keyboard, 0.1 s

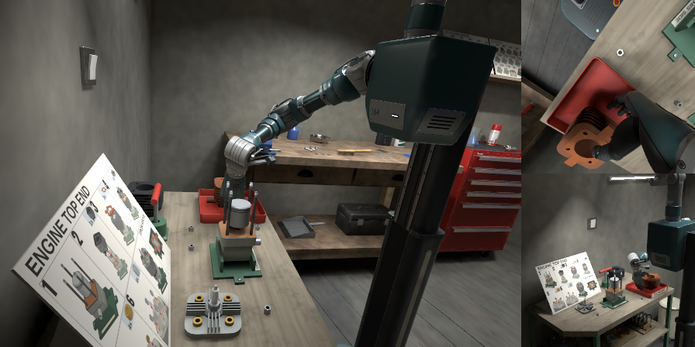R -49 388 963, -21 45 87, 11 89 -44, 81, tips 15 2 124, 21 92 125, 4 105 124, -12 92 122, -28 92 108. Base. Camera 1265, 4 30 95, 99 -12 0

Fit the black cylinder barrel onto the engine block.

> a5 r6 s4 q2 x5 middle 0 -3 0
